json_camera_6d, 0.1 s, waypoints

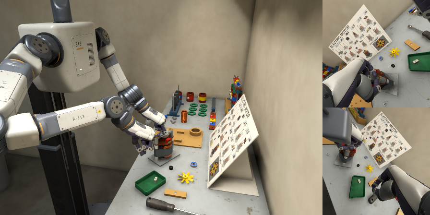R -63 163 809, -1 92 38, 96 -10 27, 0, tips 13 38 123, 19 48 125, 7 44 68, -10 41 61, -21 40 55. L -21 131 997, 2 89 45, -98 -6 17, 0, tips 17 -35 106, 19 -56 107, 6 -43 65, -10 -40 58, -21 -40 53. Base. Camera 644, -1 -92 -39
{"right": {"position": [-0.063, 0.163, 0.809], "rotation": [-0.286, -0.372, 0.883, 0.958, -0.101, 0.267], "gripper": 0.000, "thumb": [0.013, 0.038, 0.123], "index": [0.019, 0.048, 0.125], "middle": [0.007, 0.044, 0.068], "ring": [-0.010, 0.041, 0.061], "little": [-0.021, 0.040, 0.055]}, "left": {"position": [-0.021, 0.131, 0.997], "rotation": [-0.183, 0.443, -0.878, -0.983, -0.065, 0.173], "gripper": 0.000, "thumb": [0.017, -0.035, 0.106], "index": [0.019, -0.056, 0.107], "middle": [0.006, -0.043, 0.065], "ring": [-0.010, -0.040, 0.058], "little": [-0.021, -0.040, 0.053]}, "base": [0.000, 0.000, 0.000]}

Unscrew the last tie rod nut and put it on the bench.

{"right": {"position": [-0.063, 0.162, 0.809], "rotation": [-0.291, -0.374, 0.881, 0.957, -0.101, 0.273], "gripper": 0.000, "thumb": [0.014, 0.042, 0.122], "index": [0.019, 0.050, 0.125], "middle": [0.007, 0.044, 0.068], "ring": [-0.010, 0.041, 0.061], "little": [-0.021, 0.040, 0.055]}, "left": {"position": [-0.021, 0.132, 0.997], "rotation": [-0.122, 0.453, -0.883, -0.992, -0.040, 0.116], "gripper": 0.000, "thumb": [0.018, -0.036, 0.106], "index": [0.019, -0.056, 0.107], "middle": [0.006, -0.043, 0.066], "ring": [-0.010, -0.040, 0.059], "little": [-0.021, -0.041, 0.054]}, "base": [0.000, 0.000, 0.000]}
